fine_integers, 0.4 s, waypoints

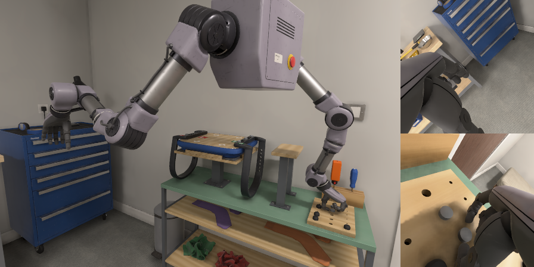R -175 -508 717, 0 0 -100, -88 -47 0, 20, tips 15 22 108, 23 71 109, 5 43 74, -11 40 66, -27 37 59. L 592 424 1066, 0 0 -100, -100 0 0, 96, tips 15 12 123, 26 -105 124, 5 -106 125, -16 -106 122, -40 -102 103. Base. Camera -379 662 1263, 68 -71 -17, -72 -69 2
-17503,-50788,71661,26868,-16212,-5,1963,1546,2233,10838,2306,7064,10936,500,4328,7406,-1133,4033,6568,-2700,3742,5948,59236,42418,106588,-22222,22197,-10,9600,1504,1200,12308,2592,-10544,12443,500,-10620,12530,-1612,-10637,12167,-3973,-10203,10318,0,0,0

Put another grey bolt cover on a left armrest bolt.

-17553,-50815,71537,26851,-16208,-12,1448,1548,2728,10816,2306,6658,10922,500,4336,7360,-1151,4021,6522,-2726,3737,5956,59234,42405,106582,-22223,22200,-12,9600,1500,1194,12310,2592,-10540,12445,500,-10616,12531,-1612,-10637,12167,-3972,-10201,10319,-3,-2,-1
